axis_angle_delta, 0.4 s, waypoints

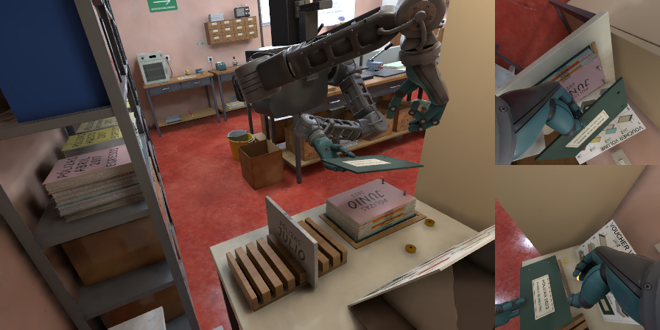R 600 -196 345, -50 -7 -86, 73 51 -46, 36, tips 15 21 125, 23 72 125, 6 72 125, -10 40 66. L 439 -155 174, 95 -15 26, -25 5 97, 0, tips 17 -38 124, 21 -52 125, 5 -50 124, -12 -47 121. Base. Camera 918 -785 569, -78 43 -45, 54 83 -12

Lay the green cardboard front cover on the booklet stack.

right position: 2.5 -0.2 -3.9; rotation: 0.29 -0.38 0.88 23.2; gripper: 3.6; thumb: 0.0 0.0 0.0; index: 0.0 0.1 0.0; middle: 0.1 0.0 0.0; ring: 0.0 0.0 -0.1
left position: 0.3 0.5 -2.8; rotation: -0.05 1.00 -0.01 10.1; thumb: 0.0 -3.4 -1.8; index: -0.1 2.0 -1.1; middle: -0.1 1.1 -0.6; ring: 0.1 0.0 0.0
base: 0.0 0.0 0.0
